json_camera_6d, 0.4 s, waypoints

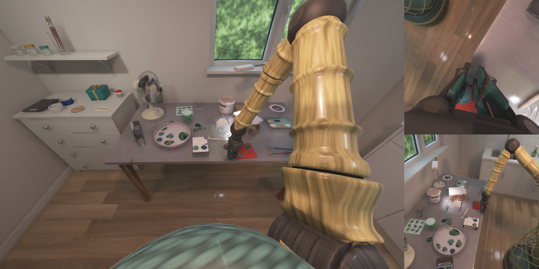R 197 141 902, -1 74 67, -28 -64 71, 14. Base. Head -24 42. Camera 1489, 0 -74 -67
{"arm": {"position": [0.197, 0.141, 0.902], "rotation": [-0.960, 0.179, -0.214, -0.279, -0.643, 0.713], "gripper": 0.014}, "base": [0.000, 0.000, 0.000], "head": [-0.418, 0.732]}

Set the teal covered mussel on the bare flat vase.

{"arm": {"position": [0.231, 0.136, 0.911], "rotation": [-0.959, 0.182, -0.217, -0.283, -0.643, 0.712], "gripper": 0.014}, "base": [0.000, 0.000, 0.000], "head": [-0.418, 0.732]}
